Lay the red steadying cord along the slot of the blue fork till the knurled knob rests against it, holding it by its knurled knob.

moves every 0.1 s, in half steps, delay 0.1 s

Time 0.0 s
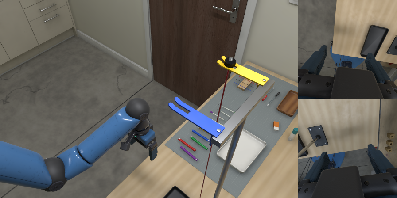C547 R567712291500600500573500432094e496676260 L481712381500600500573500432094e416675339

hold
L504494498501502497500
L510486498500506494500
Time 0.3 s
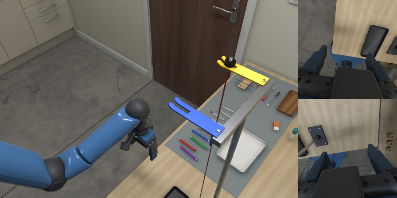C547 R567712291500600500573500432094e496676260 L481711381501600500573500432094e416675339

L521472498499510487500
L533458497501516482460
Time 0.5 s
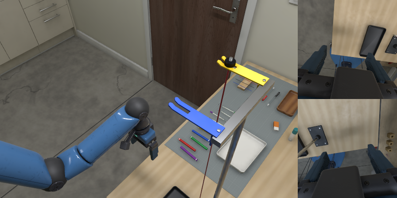C547 R567712291500600500573500432094e496676260 L483708380505600500570496429094e416675339

L540446496501520476460
L542436496499520472460
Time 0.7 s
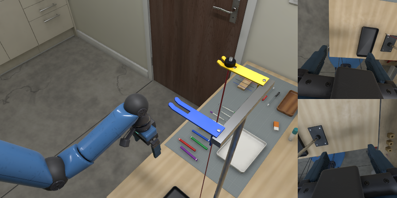C547 R567712291500600500573500432094e496676260 L488703380514599500564491424094e417674340

L541430494499520472500
L538428493499520472500
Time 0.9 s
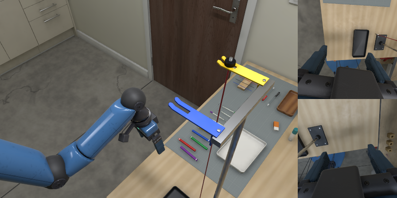C547 R567712291500600500573500432094e496676260 L493695379524597498557484419079e418673341

L536428493498520470468
L532424493498520470500
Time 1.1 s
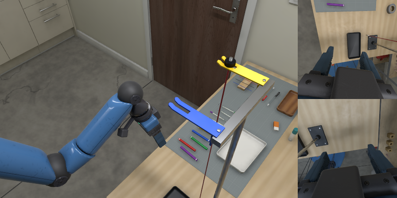C547 R567712291500600500573500432094e496676260 L497687379535594495548478415054e419673343

L527422493497520473500
L525420492497522473500
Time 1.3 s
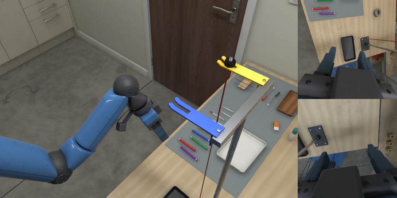C547 R567712291500600500573500432094e496676260 L500678378544589492539473412050e421671345

L523418493498522470500
L520418491499520472500
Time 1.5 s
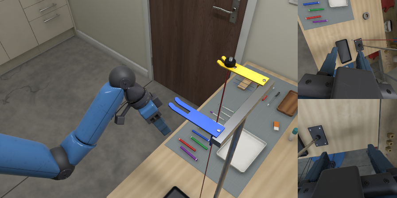C547 R567712291500600500573500432094e496676260 L502669377553584487528469409047e422670347

L517416489499522472500
L512416488499522472500
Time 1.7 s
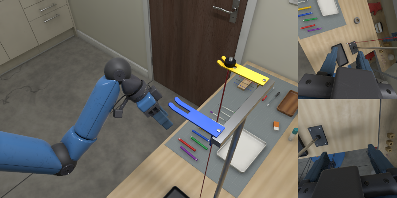C547 R567712291500600500573500432094e496676260 L504660376560578482516466407047e423668350

L511414489500522474500
L510414487502524473500
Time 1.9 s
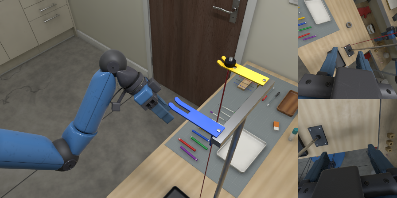C547 R567712291500600500573500432094e496676260 L506650375566571477505465406047e425666353

L507416486502524473500
L506416484503524475500
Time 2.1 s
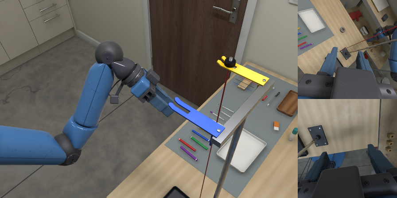C547 R567712291500600500573500432094e496676260 L507641373571565472493467406047e427664356

L506414482503524475500
L507414480503524475500
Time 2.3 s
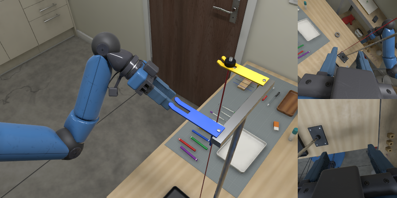C547 R567712291500600500573500432094e496676260 L507631371574558466481469407047e429661359

L509414479504524474500
L509412479504524472500
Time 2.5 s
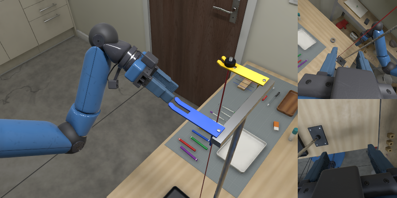C547 R567712291500600500573500432094e496676260 L508621369576552460470473409047e431657362

L511412476502522473500
L515410474503522475500
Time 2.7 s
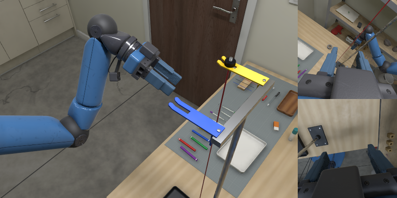C547 R567712291500600500573500432094e496676260 L509611366577544454459478411047e434653365

L520408470504524474500
L525406468502524473500
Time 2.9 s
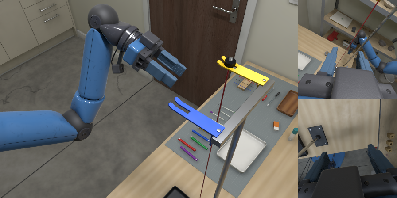C547 R567712291500600500573500432094e496676260 L512601363576538447449484415047e438648367

L531408465500520474500
L536408461500518474500
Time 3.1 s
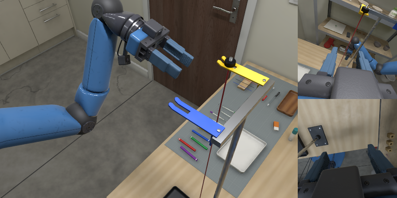C547 R567712291500600500573500432094e496676260 L515591359575530441441490420047e442643369

L536416463499516477500
L534428466499512481500
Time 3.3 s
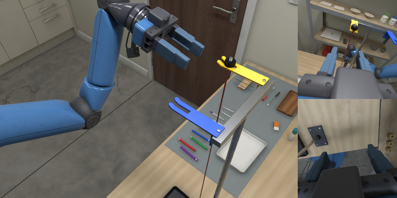C547 R567712291500600500573500432094e496676260 L519581355573524436435495424047e446637369

L528446473498508486500
L518466481498504490500
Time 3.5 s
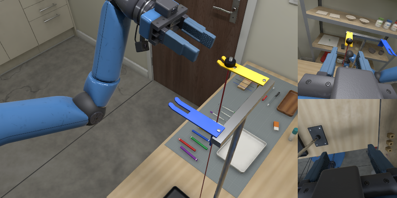C547 R567712291500600500573500432094e496676260 L523575352572519433432498426047e449633368

L507482491500502494500
L501494497
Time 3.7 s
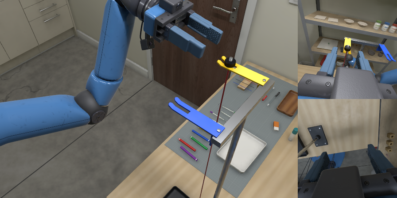C547 R567712291500600500573500432094e496676260 L524573351572518433432500427047e450632367

hold
hold
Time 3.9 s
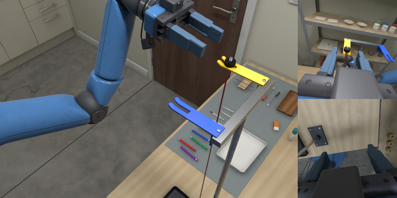C547 R567712291500600500573500432094e496676260 L524573351572517433432500427047e450632367

L502500499
L509502490
L517504480
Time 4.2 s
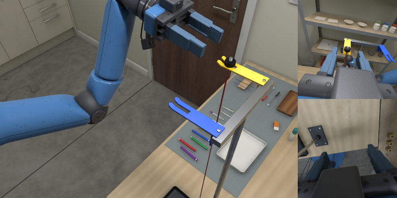C547 R567712291500600500573500432094e496676260 L524573351572517433432500427047e451633367

L527506471
L534508466
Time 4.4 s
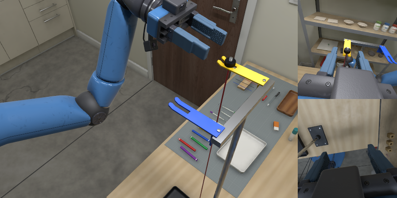C547 R567712291500600500573500432094e496676260 L527574348572517433432500427047e452633364

L528508469
L522506475
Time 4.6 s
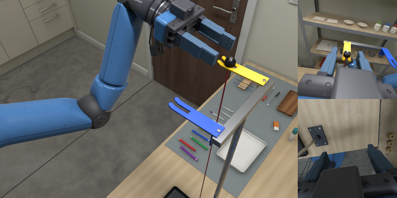C547 R567712291500600500573500432094e496676260 L531575344572517433432500427047e454633362

L515504485
L509502490
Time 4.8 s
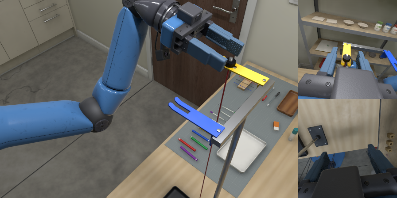C547 R567712291500600500573500432094e496676260 L533575342572517433432500427047e455633360

hold
hold
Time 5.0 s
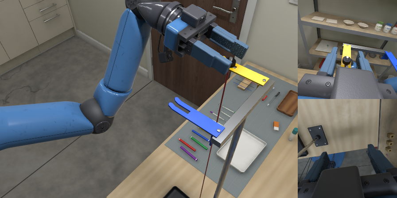C547 R567712291500600500573500432094e496676260 L534576341572517433432500427047e455633360

L500498500500500500460
L500498500500500500460
L499498498500500500460
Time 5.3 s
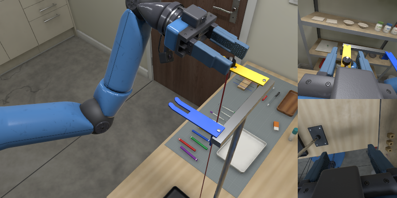C547 R567712291500600500573500432094e496676260 L534575341572517433432500427047e455633360

hold
hold
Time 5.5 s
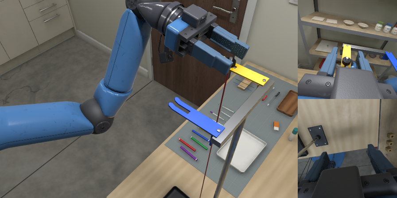C547 R567712291500600500573500432094e496676260 L534575341572517433432500427031e455633360

L498500501500500500468
hold
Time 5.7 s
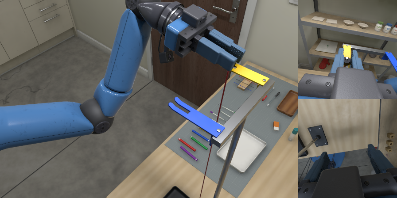C547 R567712291500600500573500432094e496676260 L534575341572517433432500427019e455633360

hold
hold
L500494500
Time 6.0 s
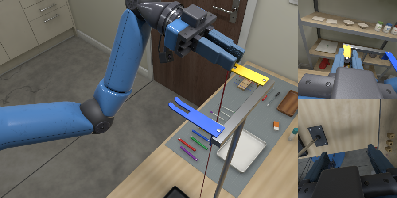C547 R567712291500600500573500432094e496676260 L534575341572517433432500427018e455633360

L500490500
L500486500
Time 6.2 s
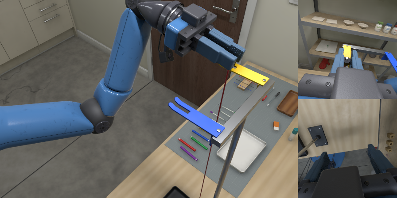C547 R567712291500600500573500432094e496676260 L534574341572517433432500427018e456632360

L500488500
L497492499
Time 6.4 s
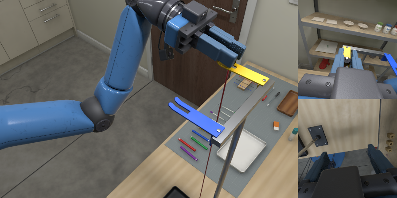C547 R567712291500600500573500432094e496676260 L534573341572517433432500427018e456631360

hold
hold
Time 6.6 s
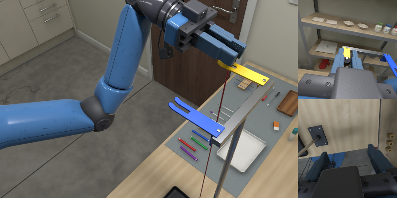C547 R567712291500600500573500432094e496676260 L534573341572517433432500427018e456631360

hold
hold
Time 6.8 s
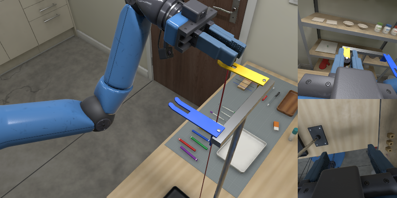C547 R567712291500600500573500432094e496676260 L534573341572517433432500427018e456631360

L497498503
L492498508
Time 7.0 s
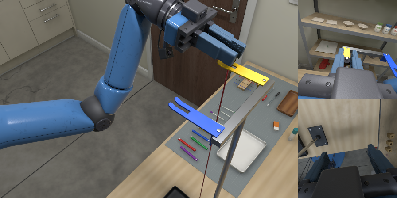C547 R567712291500600500573500432094e496676260 L534573341572517433432500427018e456631360

L488498512
L484500513
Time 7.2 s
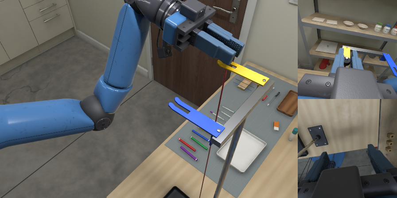C547 R567712291500600500573500432094e496676260 L532572343572517433432500427018e455631361

L481500517
L477498516
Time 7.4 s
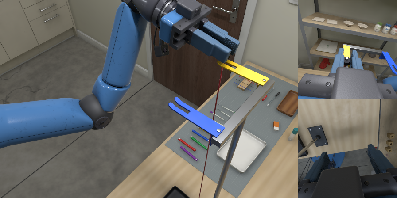C547 R567712291500600500573500432094e496676260 L530573344572517433432500427018e454632363

L471498508
L467500499
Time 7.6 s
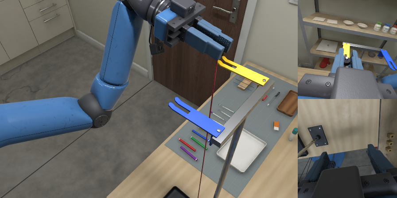C547 R567712291500600500573500432094e496676260 L527572346572517433432500427018e453632364

L462500488
L458500478
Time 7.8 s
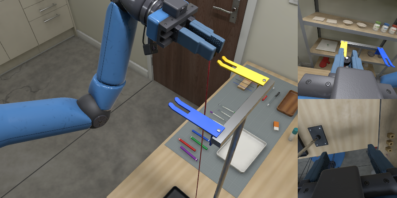C547 R567712291500600500573500432094e496676260 L523573345572517433432500427018e452634364

L459498474
L462500471
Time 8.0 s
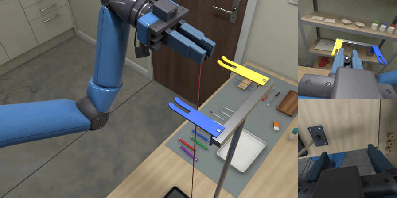C547 R567712291500600500573500432094e496676260 L519572342572517433432500427018e451636364

L465500469
L469500468
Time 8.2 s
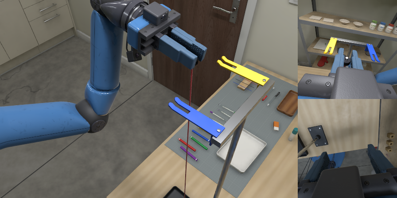C547 R567712291500600500573500432094e496676260 L515573339572517433432500427018e450637363

L471498467
L473498466
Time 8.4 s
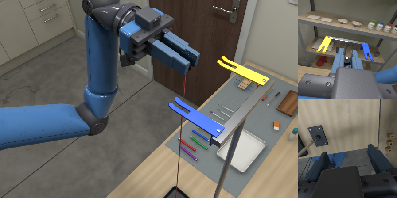C547 R567712291500600500573500432094e496676260 L511572335572517433432500427018e450639362

L473500466
L475500467
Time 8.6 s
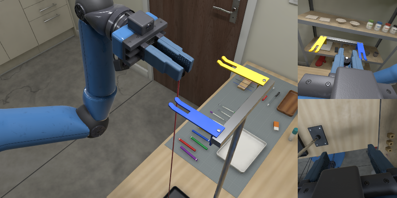C547 R567712291500600500573500432094e496676260 L508572331572517433432500427018e450640360

L477498466
L481498465
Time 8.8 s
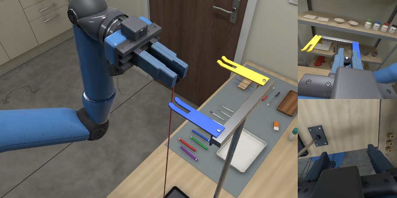C547 R567712291500600500573500432094e496676260 L506572327572517433432500427018e451641359

L486500467
L493500468
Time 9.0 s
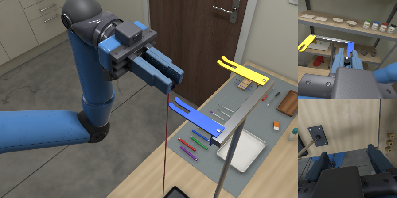C547 R567712291500600500573500432094e496676260 L504572323572517433432500427018e451641357

L505500472
L518500475
